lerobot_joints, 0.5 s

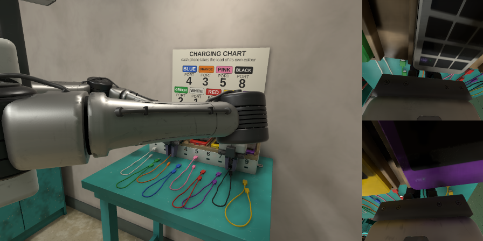R joints 89 29 -108 63 97 -72 17, 668 -245 35, 3 1 -100, 28 -96 0, 15. L joints 89 9 -106 71 93 -74 78, 596 4 35, 3 1 -100, 28 -96 0, 15. Torso joints 249. Base. Camera 16 -554 383, 73 64 -24, 66 -75 3
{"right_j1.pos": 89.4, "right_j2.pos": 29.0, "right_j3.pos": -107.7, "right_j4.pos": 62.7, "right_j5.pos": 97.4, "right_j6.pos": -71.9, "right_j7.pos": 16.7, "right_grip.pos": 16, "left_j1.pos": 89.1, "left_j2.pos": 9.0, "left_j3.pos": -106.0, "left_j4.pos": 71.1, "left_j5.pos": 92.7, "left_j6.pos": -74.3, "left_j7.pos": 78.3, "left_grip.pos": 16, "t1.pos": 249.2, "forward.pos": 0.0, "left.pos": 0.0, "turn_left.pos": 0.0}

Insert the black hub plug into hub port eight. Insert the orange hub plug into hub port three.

{"right_j1.pos": 88.5, "right_j2.pos": 24.3, "right_j3.pos": -106.3, "right_j4.pos": 53.4, "right_j5.pos": 98.5, "right_j6.pos": -73.6, "right_j7.pos": 11.7, "right_grip.pos": 0, "left_j1.pos": 88.8, "left_j2.pos": 7.8, "left_j3.pos": -105.1, "left_j4.pos": 64.9, "left_j5.pos": 93.2, "left_j6.pos": -75.2, "left_j7.pos": 73.4, "left_grip.pos": 0, "t1.pos": 249.1, "forward.pos": -0.4, "left.pos": -0.1, "turn_left.pos": 0.0}
